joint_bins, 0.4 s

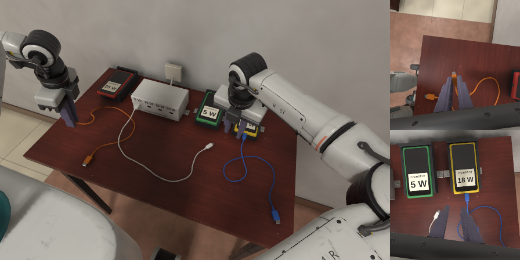R joints 112 44 -109 97 -84 80 -116, 523 -237 93, 18 -3 -98, -22 -98 0, 30. L joints 119 51 -114 118 -76 91 -11, 381 258 84, -5 17 -98, 96 29 0, 12. Torso joints 240. Base. Camera 111 -233 605, 58 17 -80, 34 -94 4

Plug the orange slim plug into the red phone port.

129 120 128 135 127 129 159 59 123 124 130 116 113 123 36 0 128 128 128 128
